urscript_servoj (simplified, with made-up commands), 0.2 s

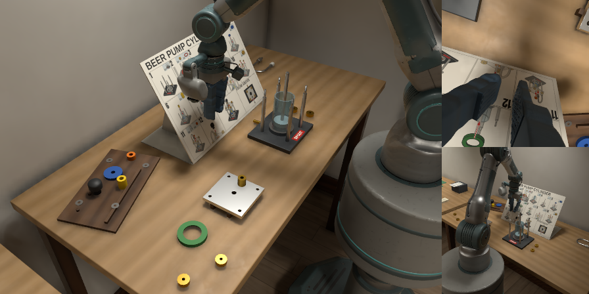R joints -24 26 105 4 48 13, 507 228 114, -1 5 -100, -15 99 5, 20. Torso joints 125. Base. Camera -96 863 695, 52 -58 -62, -75 -66 0
servoj([-0.4251, 0.4546, 1.8302, 0.0635, 0.8415, 0.2302])
rq_move(199)
set_torso([0.125])
set_base([0.000, 0.000, 0.0000])

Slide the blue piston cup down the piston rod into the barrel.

servoj([-0.4256, 0.4552, 1.8295, 0.0620, 0.8421, 0.2318])
set_base([-0.007, 0.059, -0.0001])
